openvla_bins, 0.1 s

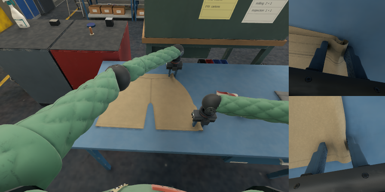R 310 165 775, 0 64 77, 100 4 -3, 39. L 216 -164 1046, 0 64 77, 100 3 -3, 34. Base. Head 0 50. Camera 1518, 0 -64 -77

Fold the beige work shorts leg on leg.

127 128 128 128 128 128 72 126 128 128 128 128 128 67 128 128 128 128 128
